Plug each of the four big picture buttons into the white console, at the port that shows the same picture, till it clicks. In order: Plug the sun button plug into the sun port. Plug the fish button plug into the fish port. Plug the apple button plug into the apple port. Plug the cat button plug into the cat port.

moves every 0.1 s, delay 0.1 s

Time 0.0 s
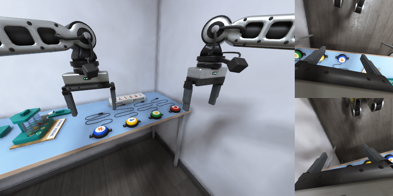C522 R547540326500600500407500463110e603497283 L458543324500600500407500463110e419500264 E478522

hold
B502500497
B506500490
B511500481
B517500471
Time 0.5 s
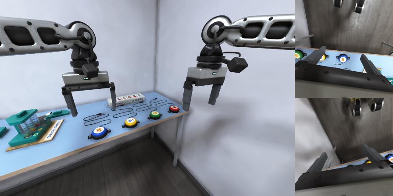C522 R547540326500600500407500463110e603497283 L458543324500600500407500463110e419501263 E478522

R501500500 B523499461
L501500501 B529498452
B533498444
B537498437
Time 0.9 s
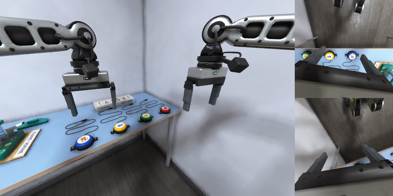C522 R547540326500600500407500463110e603497283 L458543324500600500407500463110e419501261 E478522

B540498432
B544497427
R501501500 L501501501 B546497422
B547496419
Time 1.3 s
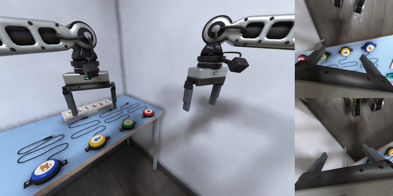C522 R547540326500600500407500463110e603497283 L458543324500600500407500463110e419500260 E478522

B548496418
B549496418
B548497418
B546497421
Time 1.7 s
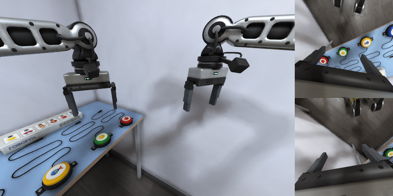C522 R547540326500600500407500463110e603497283 L458543324500600500407500463110e419501259 E478522

B544497424
B542497429
B539497434
B535498441
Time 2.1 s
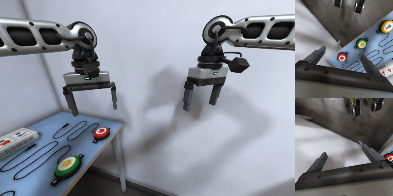C522 R547540326500600500407500463110e603497283 L458543324500600500407500463110e419501260 E478522

L500499499 B531499448
R499499500 B526499456
B520499465
L500500500 B514500475
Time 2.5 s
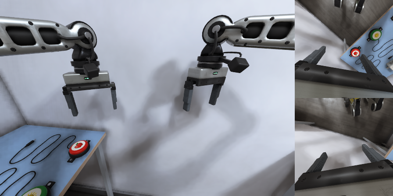C523 R547540326500600500407500463110e603497283 L458543324500600500407500463110e419500262 E478522

L499500499 B509500485
R499500500 L498500499
R499500500
hold
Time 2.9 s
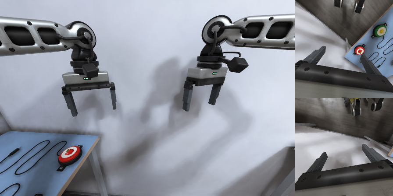C523 R547540326500600500407500463110e603497282 L458543324500600500407500463110e419501264 E478522

hold
hold
E502500
E516502
E541505
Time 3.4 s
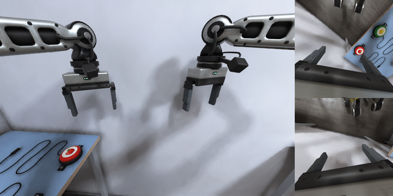C522 R547540326500600500407500464110e604497282 L458543324500600500407500463110e419501265 E478522

E572509
E603513
E629516
E649519
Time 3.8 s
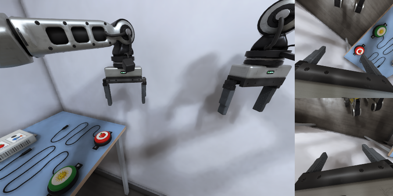C525 R576539307500600500400500494110e616496248 L490542333500600500400500493110e435500288 E496524

E660520
E661520
E653519
E636517
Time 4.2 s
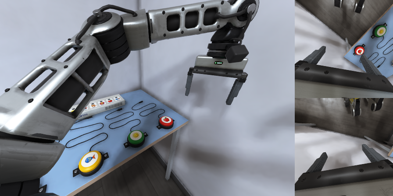C530 R609537244500600500418500557110e604494173 L559540317500600500418500557110e487498317 E535529

E612514
E580510
E547506
hold
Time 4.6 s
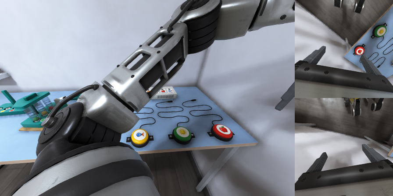C533 R605536194500600500453500588110e569492133 L593539282500600500452500588110e529496314 E561533

hold
hold
hold
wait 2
L498501504499497500495
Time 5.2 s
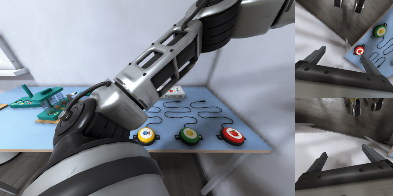C533 R604536189500600500457500590110e564492130 L595539278500600500457500590110e533496312 E564533

L495502508498493499491
L491503515496488499500
L488503521495485499495
L487504525495483499500
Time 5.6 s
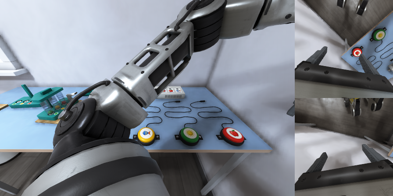C533 R604536189500600500457500590110e564492130 L593540282501600496445504584096e530497317 E564533

L486505526495482499496
L485505527494482498500
L485505527494482498495
L486506527494482499500e473504522
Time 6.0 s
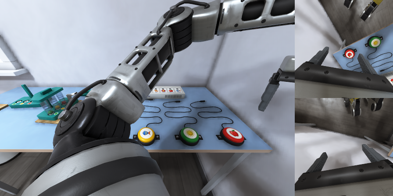C533 R604536189500600500457500590110e564492130 L587542293506599489426512566087e521499329 E564533

L486506526495482499495
L486506526495482499500
L486506527494482498496
L486506527494482498500
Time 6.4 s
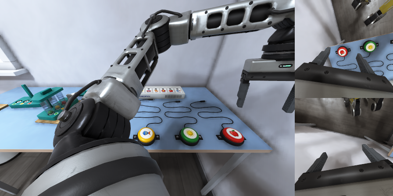C533 R604536189500600500457500590110e564492130 L581544305512598483411518543078e509501338 E564533

L486506526495482499495
L486506526495482499500
L486507527494482499495
L486507527494482499500e471510510
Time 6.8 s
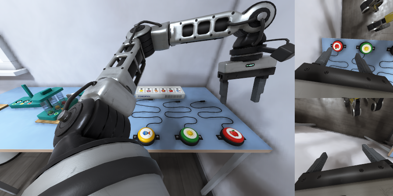C533 R604536189500600500457500590110e564492130 L575547316519596479404523516068e497506345 E564533

L487507527495482499496
L486507526495482498500
L486508527495482498495
L486508527495482499500
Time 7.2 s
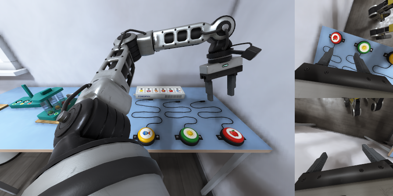C533 R604536189500600500457500590110e564492130 L569550328528593477404525487059e485511349 E564533

L487508527494482499495
L487508527494482498500
L486509527495482498496
L486509527495482499500
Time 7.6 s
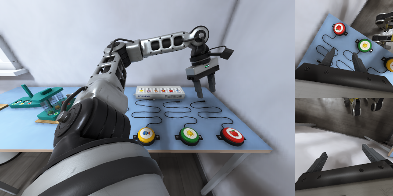C533 R604536189500600500457500590110e564492130 L563554339536591478412525460050e474518351 E564533

L486509527494482499495
L487510527494482499500
L487510527495482499497
L486510527495482498500
